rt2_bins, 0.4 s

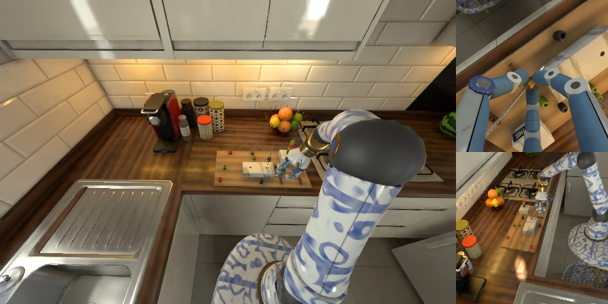R 456 -4 992, -5 34 -94, 78 60 18, 10, tips 0 -13 147, 9 5 146, -13 8 147. Base. Camera 19 165 1547, 68 12 -72, 18 -98 0

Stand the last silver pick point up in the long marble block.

0 113 160 130 69 118 129 255 128 128 128 128 128 128 128 128 128 128 128 128
